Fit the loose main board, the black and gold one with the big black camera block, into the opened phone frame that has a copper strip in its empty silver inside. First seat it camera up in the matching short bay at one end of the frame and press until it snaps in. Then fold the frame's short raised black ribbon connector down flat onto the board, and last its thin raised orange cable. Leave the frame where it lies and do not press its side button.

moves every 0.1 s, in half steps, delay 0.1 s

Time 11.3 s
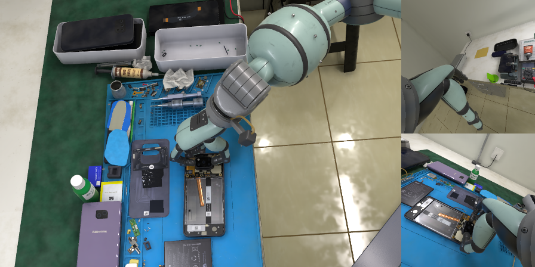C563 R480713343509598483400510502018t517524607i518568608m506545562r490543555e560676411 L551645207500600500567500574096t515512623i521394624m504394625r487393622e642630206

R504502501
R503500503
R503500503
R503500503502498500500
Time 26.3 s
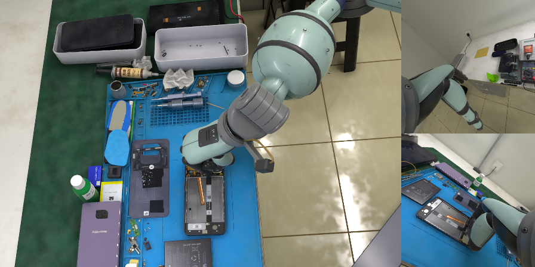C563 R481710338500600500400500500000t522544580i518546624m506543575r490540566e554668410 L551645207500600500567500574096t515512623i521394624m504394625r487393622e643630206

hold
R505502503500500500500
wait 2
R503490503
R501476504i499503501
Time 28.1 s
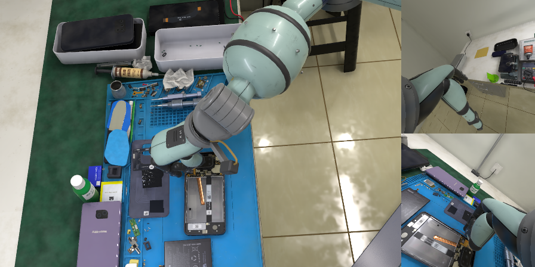C563 R469707337500600501400500500000t521545581i518548625m506543575r490540566e547658406 L551645207500600500567500574096t515512623i521394624m504394625r487393622e643630206

R529500508e498494499
R527502508e496486499
R525506509e495490497
R521508510e495492497
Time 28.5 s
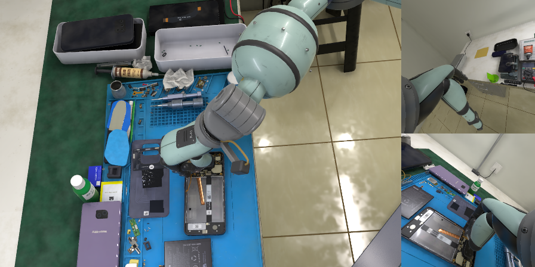C563 R473708337500600501400500500000t521545581i518548625m506543575r490540566e548659407 L551645207500600500567500574096t515512623i521394624m504394625r487393622e642630206

R516508507e490484494
R512506506
R510504506
R510504506
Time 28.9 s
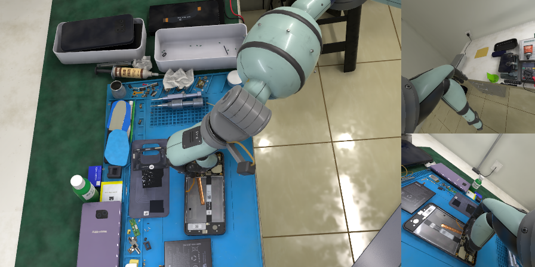C563 R475710338500600500400500500000t521545581i518548625m506543575r490540566e549660408 L551645207500600500567500574096t515512623i521394624m504394625r487393622e643630206

hold
hold
R508490506i499500500
R507472504
R503450503
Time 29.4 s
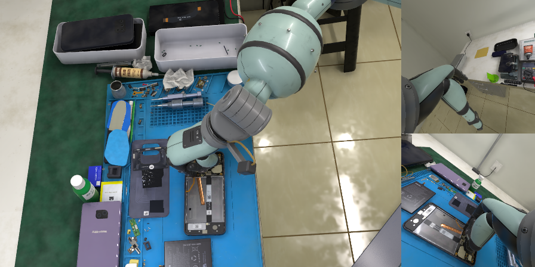C563 R475709338500600501400500500000t521545581i517548625m506543575r490540566e549660408 L551645207500600500567500574096t515512623i521394624m504394625r487393622e643630206

R499432504
R496426507
R494428508
R497444507
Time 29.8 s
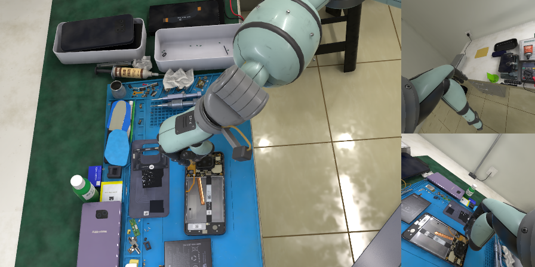C563 R473695338500600500400500501000t521545581i517548625m506543575r490540566e548659407 L551645207500600500567500574096t515512623i521394624m504394625r487393622e643630206

R499462506
R503480505
hold
hold
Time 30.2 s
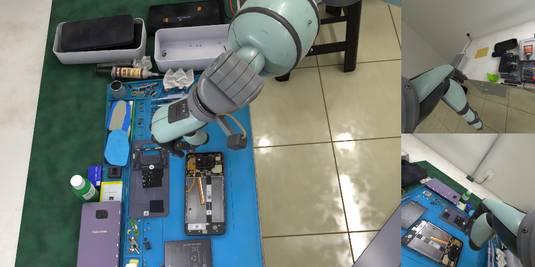C563 R472689339500600500400500501000t521545581i517548625m506543575r490540566e547656407 L551645207500600500567500574096t515512623i521394624m504394625r487393622e643630206

hold
hold
hold
hold
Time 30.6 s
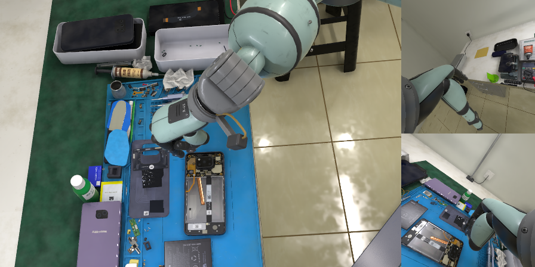C563 R472689339500600500400500501000t521545581i517548625m506543575r490540566e547656407 L551645207500600500567500574096t515512623i521394624m504394625r487393622e643630206

hold
hold
hold
hold
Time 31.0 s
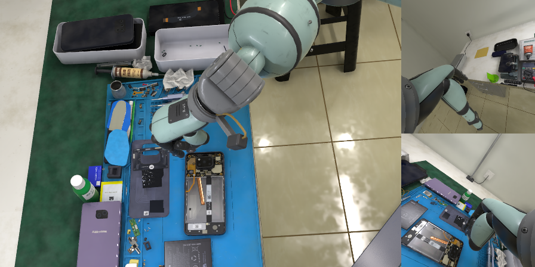C563 R472689339500600500400500501000t521545581i517548625m506543575r490540566e547656407 L551645207500600500567500574096t515512623i521394624m504394625r487393622e643630206

done
